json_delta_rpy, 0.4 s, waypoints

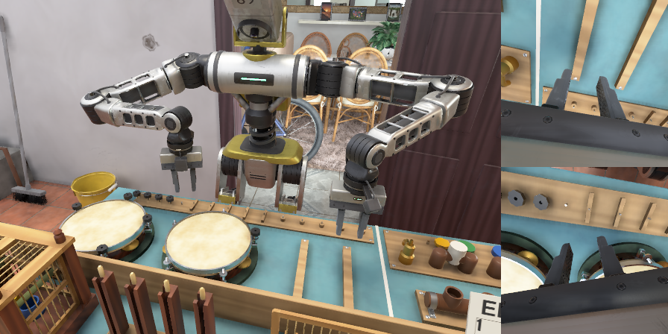R 293 -160 902, 0 1 -100, -37 93 0, 36. L 388 302 913, 0 0 -100, 1 -100 0, 37. Base. Camera 998 214 1398, -85 -21 -48, -25 97 0

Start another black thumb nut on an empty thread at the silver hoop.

{"right": {"position": {"x": -35.5, "y": -75.6, "z": -29.0}, "rotation": {"roll": -0.4, "pitch": 0.0, "yaw": 39.8}}, "left": {"position": {"x": 0.0, "y": 0.2, "z": 0.0}, "rotation": {"roll": 0.1, "pitch": 0.0, "yaw": 0.0}}, "base": {"forward": -0.1, "left": 0.0, "turn_left": 0.0}}
